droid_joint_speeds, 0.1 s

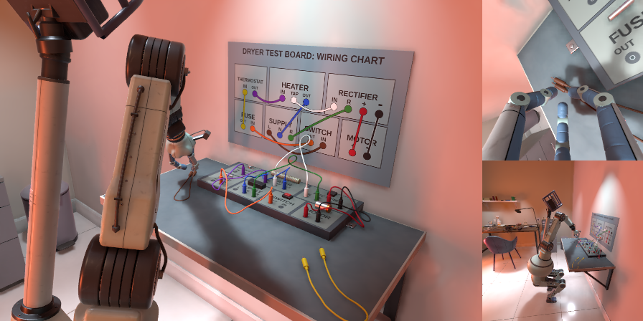R joints -47 12 103 -44 31 -127, 468 375 57, 50 21 -84, -77 -33 -54, 21, tips 0 -18 147, 16 10 147, -16 10 147. Torso joints 19. Base. Camera -260 -480 505, 71 61 -36, 65 -76 1

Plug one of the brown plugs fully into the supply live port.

[-0.11, 0.12, 0.13, -0.70, -0.13, 0.72, 0.92, 0.000, -0.038, 0.009, 0.047, 0.028, 0.019, -0.037, 0.018, 0.019, 0.000, 0.000, 0.000, 0.00]
